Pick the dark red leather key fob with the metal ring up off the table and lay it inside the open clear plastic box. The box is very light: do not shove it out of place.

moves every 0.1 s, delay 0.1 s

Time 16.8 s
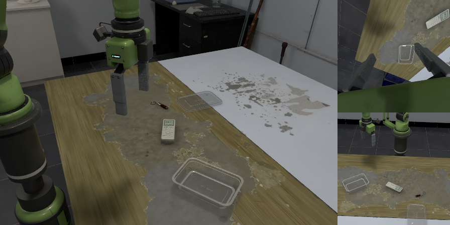C532 R485579383500600500533500594104

hold
R501503507500501500500
R502507519500502500495
R504512532500503500500
R506516542500505500489
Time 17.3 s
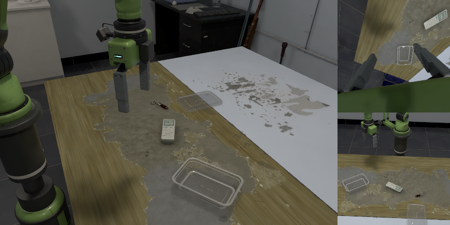C532 R486581389500600500535500594099

R507519548500505500500
R507519550500505500485
R507519551501506500500
R507520552501506499485
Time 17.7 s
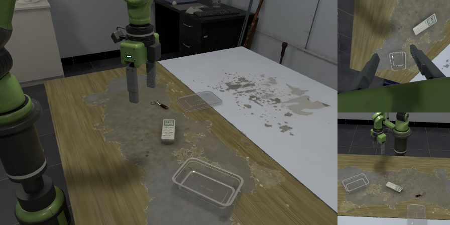C532 R489588409500600499542501591077

R507520551501506499500
R507521552501506500485
R507521551501506500500
R507521550500505500485
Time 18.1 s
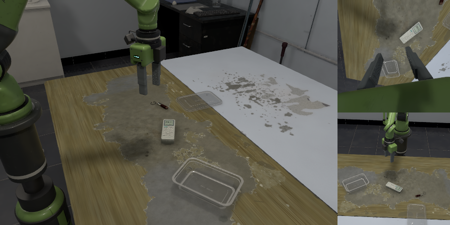C532 R491597430500600500550500587054

R507521550500505500500
R507522550501506500486
R507523550501506499500
R507525549501505499496
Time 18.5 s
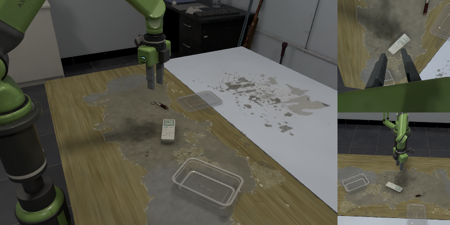C532 R494606451499600499557501582033

R507526548501505500500
R507527548501506500500
R507529546501506499500
R507532545501506499500
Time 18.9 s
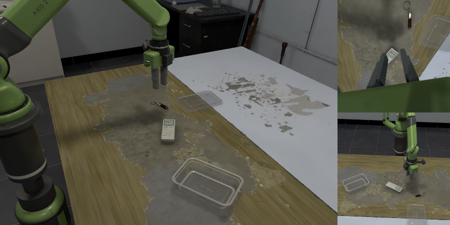C532 R497617471500600500563501578032

R507535540500505500500
R506537533500505500500
R504535524501504500500
R502528513501503499500
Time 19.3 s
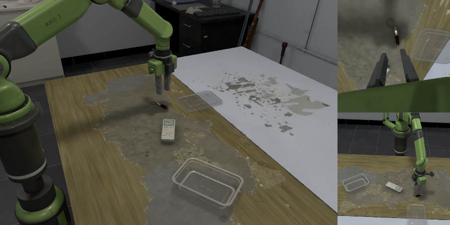C532 R499632487500600499569501572032

R502518505501502499500
R502508501
R501502500
hold
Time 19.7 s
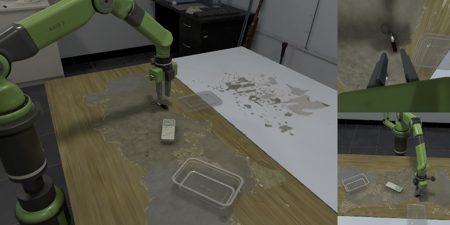C532 R500639489500600500571500571032

hold
R500502500
R501510501500501500500
R501519503500501500489
R501523503500501500500
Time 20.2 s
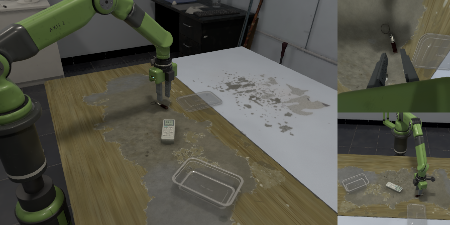C532 R500640489500600500571500570032

R500523502500501500500
R500518501
R500512501
R500506500
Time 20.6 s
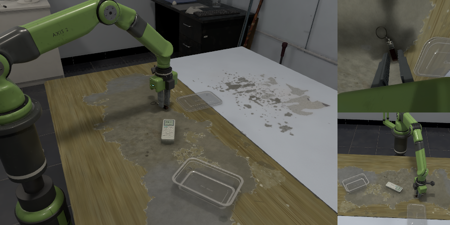C532 R500649490500600500572500570021

R500502500
hold
R500500500500500500479
hold
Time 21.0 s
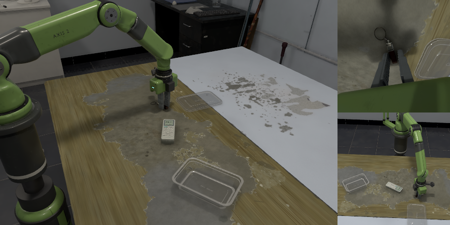C532 R500651490500600500572500570021

hold
hold
hold
hold
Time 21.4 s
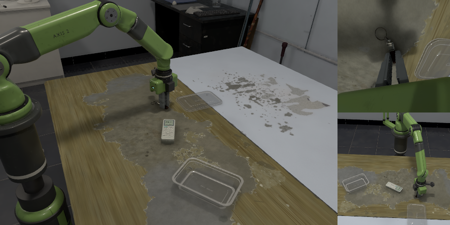C532 R500651490500600500572500570010

hold
hold
R501491498
R502481494
R505473484500499500500
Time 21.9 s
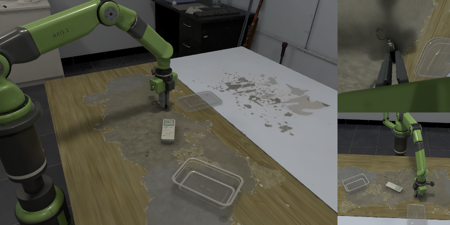C532 R500649490500600500572500570010

R508470473
R510471462500498500500
R512476455
R513481452499498501500
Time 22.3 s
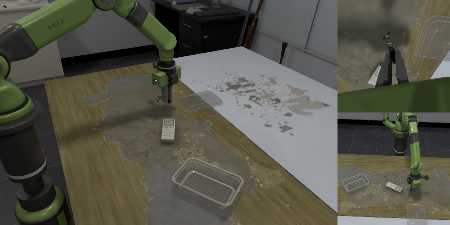C532 R503637477501600501570499571010

R514484451499498501500
R514487450499498500500
R514489448500498500500
R514492449500498500500
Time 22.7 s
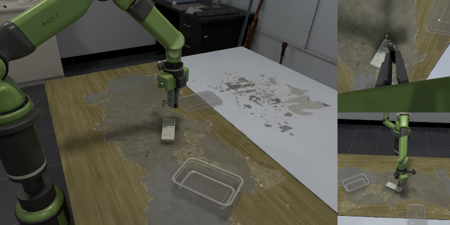C532 R509630456500600500568500573010

R514493449499498500500
R514495449499498500500
R514495449
R515496449500498500500
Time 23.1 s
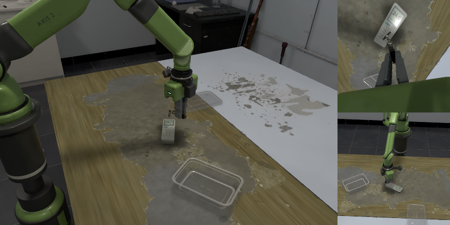C532 R515628435500600500566500575010

R515497448
R514500449499498500500
R515501448499498500500
R514502449500498500500
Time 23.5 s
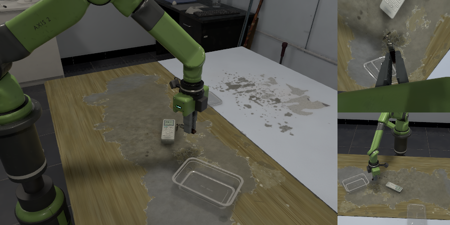C532 R521627413500600500564500577010

R514503448500498500500
R513506451
R512508454499498500500
R510511464
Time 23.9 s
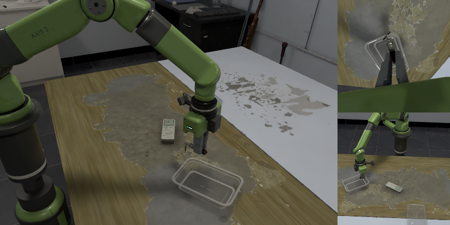C532 R527629392499600501562500578010

R507513475
R504509487
R502503496
hold
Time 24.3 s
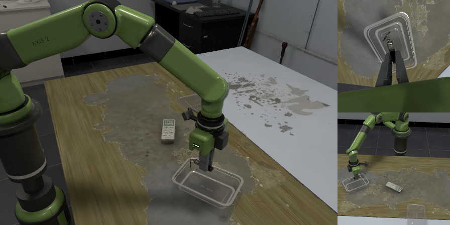C532 R529633383500600500561500579010

hold
R500512500
R500525500
R500529500
R502525499
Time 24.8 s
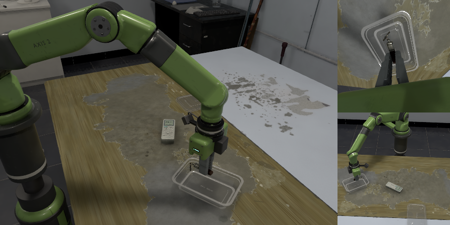C532 R529638383499600500561501579010

R506517496
R509511493
R511506491
R511506491
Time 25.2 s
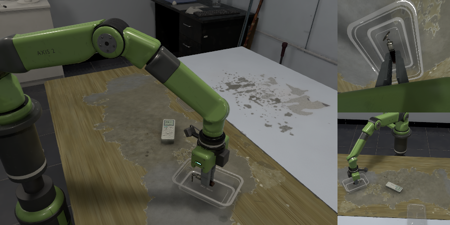C532 R531646381500600500561500579010

R510507492
R508510494
R506508496500499499500
R503506498
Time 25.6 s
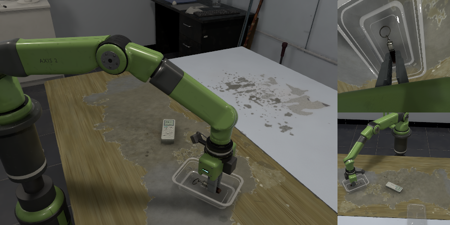C532 R535649378500600500561500579010

R502503499
hold
hold
hold
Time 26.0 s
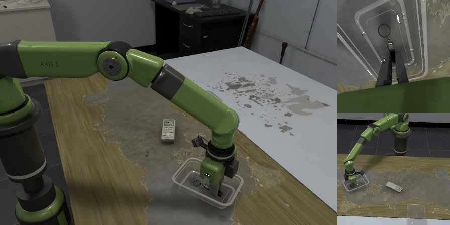C532 R536650377500600500561500580010

R500500500500500500510
hold
hold
hold
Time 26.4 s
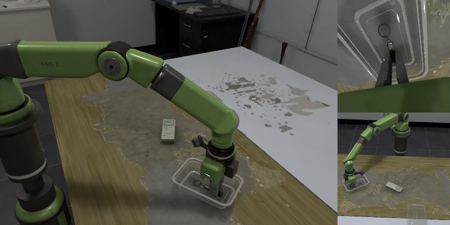C532 R536650377500600500561500580011

hold
hold
R500494500
R500483500
R500469500
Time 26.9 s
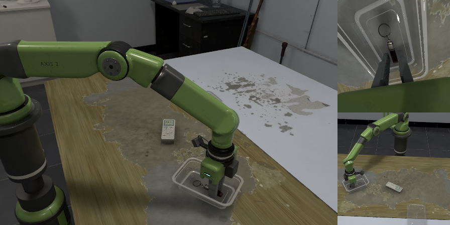C532 R536650377500600500561500580020

R500458500
R500452500500500501540
R500450500500500501540
R500456500500500500540
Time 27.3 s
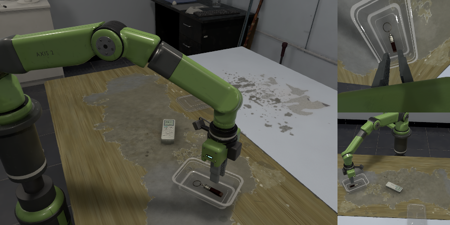C532 R536633377500600500561500580020

R499464500500500500540
R499478500500501500540
R500490500500500500540
R500498500500500501540
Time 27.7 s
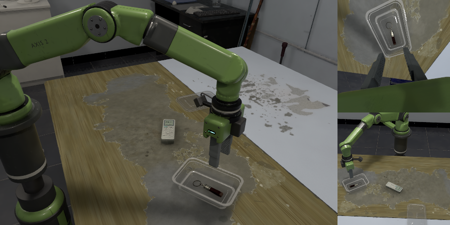C532 R536618377501600500561500579055

R500500500500500501535
R500500500500500500500
hold
hold
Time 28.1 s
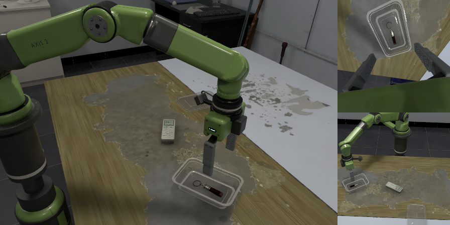C532 R536618377500600500561500579104

hold
hold
hold
hold
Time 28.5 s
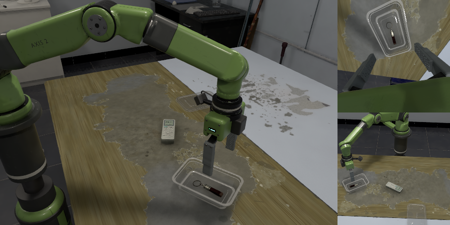C532 R536618377500600500561500579104

hold
hold
hold
hold
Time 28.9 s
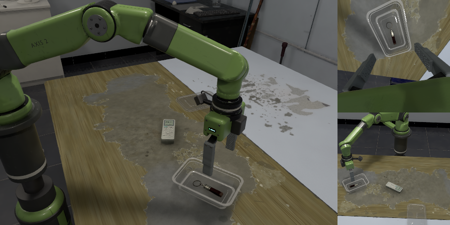C532 R536618377500600500561500579104

done
